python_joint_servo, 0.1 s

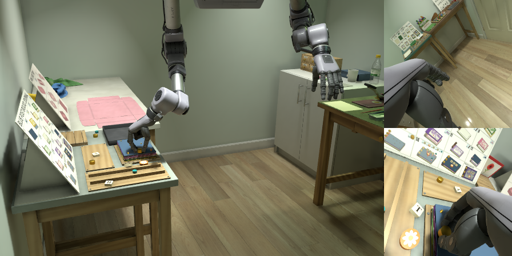R joints -30 -4 90 -42 -72 120, 165 -352 44, 3 0 -100, -23 -97 -1, 13, tips 14 31 124, 22 60 125, 5 59 125, -12 43 56, -28 41 51. L joints -56 25 143 -1 -51 26, 217 314 266, 0 0 -100, -100 0 0, 96, tips 15 12 123, 26 -105 124, 5 -106 125, -16 -106 122, -40 -102 103. Torso joints 784. Base. Camera 1489 -252 595, -94 7 -33, 8 100 0
right.servo_j([-0.518, -0.066, 1.563, -0.729, -1.259, 2.092])
right.gripper.move(0.013)
right.move_thumb(0.014, 0.031, 0.124)
right.move_index(0.022, 0.060, 0.125)
right.move_middle(0.005, 0.059, 0.125)
right.move_ring(-0.012, 0.043, 0.056)
right.move_little(-0.028, 0.041, 0.051)
left.servo_j([-0.969, 0.444, 2.498, -0.026, -0.888, 0.460])
left.gripper.move(0.096)
left.move_thumb(0.015, 0.012, 0.123)
left.move_index(0.026, -0.105, 0.124)
left.move_middle(0.005, -0.106, 0.125)
left.move_ring(-0.016, -0.106, 0.122)
left.move_little(-0.040, -0.102, 0.103)
torso.move(0.784)
base.move(0.000, 0.000, 0.000)

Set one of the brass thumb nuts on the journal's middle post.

right.servo_j([-0.376, -0.038, 1.517, -0.508, -1.595, 2.418])
right.gripper.move(0.000)
right.move_thumb(0.016, 0.045, 0.120)
right.move_index(0.021, 0.054, 0.123)
right.move_middle(0.005, 0.055, 0.124)
left.servo_j([-0.967, 0.443, 2.499, -0.023, -0.890, 0.458])
